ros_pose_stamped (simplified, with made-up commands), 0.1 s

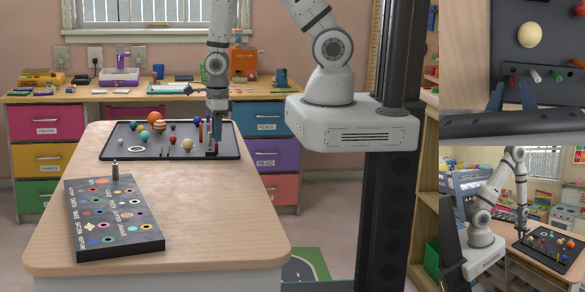R 383 -65 65, 0 0 -100, 13 -99 0, 27. Base. Camera 527 1598 553, -9 -95 -30, -100 9 1
pose: {position: {x: 0.3826, y: -0.0655, z: 0.0645}, orientation: {x: 0.998, y: 0.063, z: 0.000, w: 0.001}}
gripper: {position: 0.0267}
base: {forward: 0.0000, left: 0.0000, turn_left: 0.000}

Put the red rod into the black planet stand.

pose: {position: {x: 0.3834, y: -0.0661, z: 0.0483}, orientation: {x: 0.998, y: 0.064, z: 0.001, w: 0.001}}
base: {forward: -0.0001, left: 0.0000, turn_left: 0.000}
